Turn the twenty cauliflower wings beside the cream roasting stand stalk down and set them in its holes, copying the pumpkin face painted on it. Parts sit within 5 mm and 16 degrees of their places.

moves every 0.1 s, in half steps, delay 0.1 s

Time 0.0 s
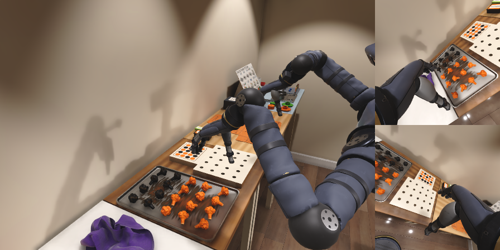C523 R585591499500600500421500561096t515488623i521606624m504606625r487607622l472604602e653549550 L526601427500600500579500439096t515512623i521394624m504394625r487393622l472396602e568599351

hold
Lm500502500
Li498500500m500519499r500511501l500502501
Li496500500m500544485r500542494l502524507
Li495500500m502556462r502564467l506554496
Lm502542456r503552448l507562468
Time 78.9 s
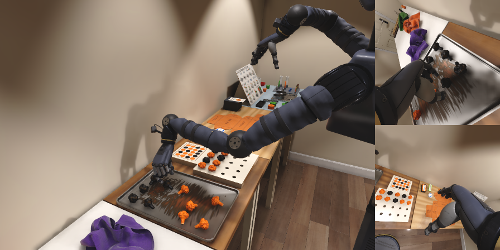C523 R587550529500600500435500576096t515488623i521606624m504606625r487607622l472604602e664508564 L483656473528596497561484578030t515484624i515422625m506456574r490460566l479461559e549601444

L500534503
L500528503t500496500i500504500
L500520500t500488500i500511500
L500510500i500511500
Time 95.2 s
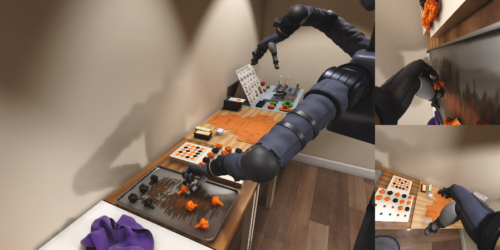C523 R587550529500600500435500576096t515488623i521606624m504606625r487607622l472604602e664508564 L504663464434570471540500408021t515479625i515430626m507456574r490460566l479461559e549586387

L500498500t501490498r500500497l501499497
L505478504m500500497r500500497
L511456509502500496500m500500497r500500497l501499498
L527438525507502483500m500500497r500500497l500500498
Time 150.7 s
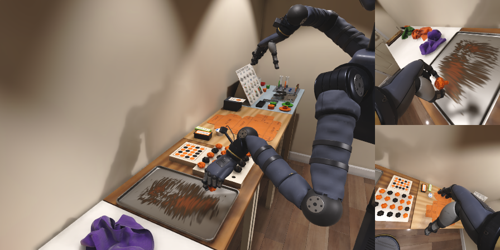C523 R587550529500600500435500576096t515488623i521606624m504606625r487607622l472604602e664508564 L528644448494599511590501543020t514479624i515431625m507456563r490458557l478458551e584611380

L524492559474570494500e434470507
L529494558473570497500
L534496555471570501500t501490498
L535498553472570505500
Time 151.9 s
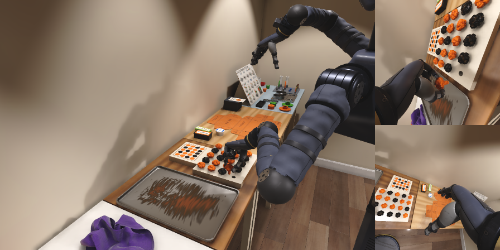C523 R587550529500600500435500576096t515488623i521606624m504606625r487607622l472604602e664508564 L551645479457587478546500411020t515479624i515431625m507455563r489457556l478458551e563605391

L528530522
L514522512
L505514504502500499500
L500506500
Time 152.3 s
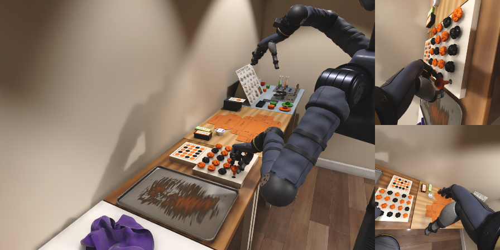C523 R587550529500600500435500576096t515488623i521606624m504606625r487607622l472604602e664508564 L556651484454586480539500408020t515478624i515431625m507455563r489457556l478458551e566609393

hold
hold
hold
L500506500e495498503
L498514501498500501500
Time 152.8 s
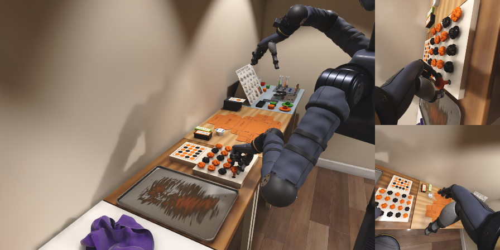C523 R587550529500600500435500576096t515488623i521606624m504606625r487607622l472604602e664508564 L556652483454586480539500408020t515478624i515431625m507455563r489457556l478458551e565609393

L497518500
L500520500
L502518499
L502514499t501494499i501506499
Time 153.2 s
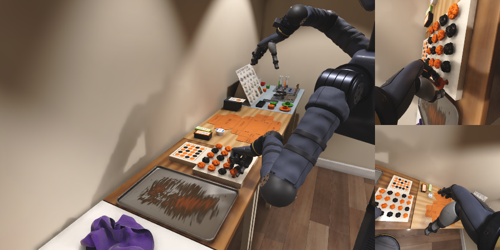C523 R587550529500600500435500576096t515488623i521606624m504606625r487607622l472604602e664508564 L556656483453586479539499408020t515478624i515431625m507455563r489457556l478458551e566610393

L500510500t500498500i500502500
L501508502t500501500i500499500
Lt500502500i500498500
Lt500503500i500497500
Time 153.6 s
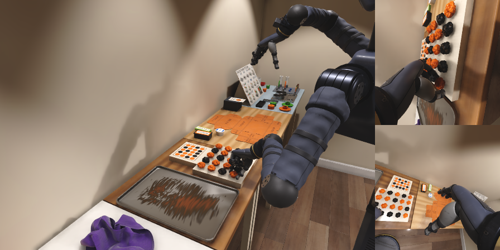C523 R587550529500600500435500576096t515488623i521606624m504606625r487607622l472604602e664508564 L556657484453586480539499408023t515480624i515429626m507455563r489457556l478458551e567610393

Lt500504500i500496500
Lt500505500i500494500m500501505r500500503l501502502
Lt500503500m500502507r500501504l501503503
Lm500502508r501502507l500501504
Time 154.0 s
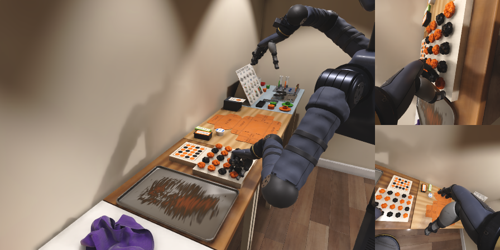C523 R587550529500600500435500576096t515488623i521606624m504606625r487607622l472604602e664508564 L556657484453586480539499408029t515485624i515424626m507456565r489458557l478459552e567610393

Lm500500506r500501504l500501503
L497486500m500499504r500499504l500500502
L493466497500500497500r500500502l500500502
L479446491503500490500m500499502r500500502l501500502
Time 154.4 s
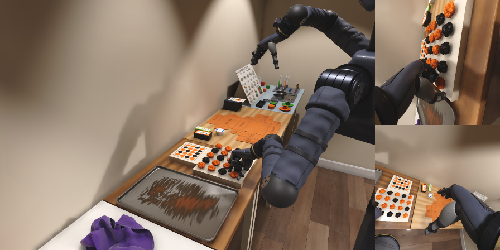C523 R587550529500600500435500576096t515488623i521606624m504606625r487607622l472604602e664508564 L555654483454586480539499408031t514485624i515422626m507457573r490458564l478461556e566609393

L458432483506500484500
L438430471508500480500r500500501l501500502
L424438455511500478500i500499500r500501501
L429450445509500479500t500508500i500491500l500500502e444332432
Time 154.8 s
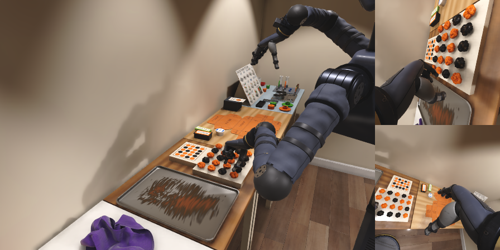C523 R587550529500600500435500576096t515488623i521606624m504606625r487607622l472604602e664508564 L546642479464592484539499408031t515485624i515422626m507456574r490459565l479461558e554589383

L446462440509498481500t500512500i500487500r500501501e454314449
L462476446507498485500e464318477
L478486459
L488492472
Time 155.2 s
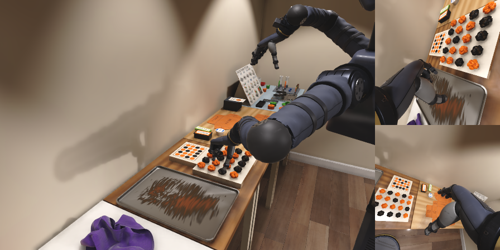C523 R587550528500600500435500576096t515488623i521606624m504606625r487607622l472604602e664508564 L535635467476597489540500408048t514496624i515410626m507456574r490460566l479461559e546552377

L493496483
L496500491
L498500494
hold
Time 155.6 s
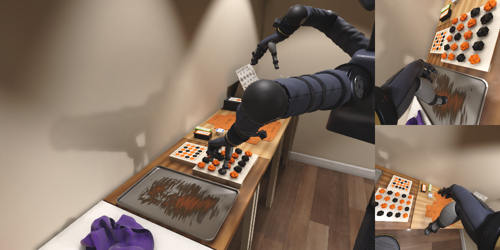C523 R587550529500600500435500576096t515488623i521606624m504606625r487607622l472604602e664508564 L534634464476597489540500408050t515497624i515409626m507456574r490460566l479461560e544543380

hold
hold
hold
hold
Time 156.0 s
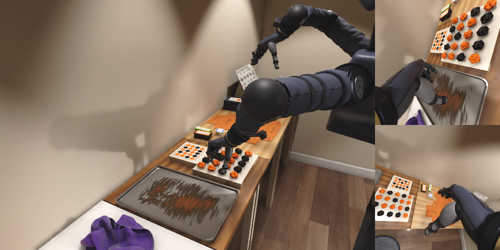C523 R587550529500600500435500576096t515488623i521606624m504606625r487607622l472604602e664508564 L534634464476597489540500408050t515497624i515409626m507456574r490460566l479461560e544543380

hold
hold
hold
hold
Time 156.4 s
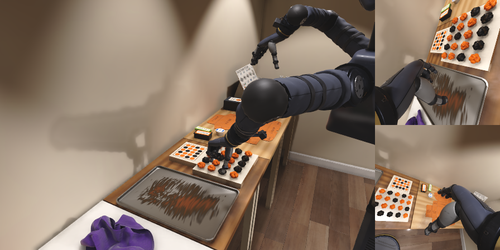C523 R587550529500600500435500576096t515488623i521606624m504606625r487607622l472604602e664508564 L534634464476597489540500408050t515497624i515409626m507456574r490460566l479461560e544543380

hold
hold
hold
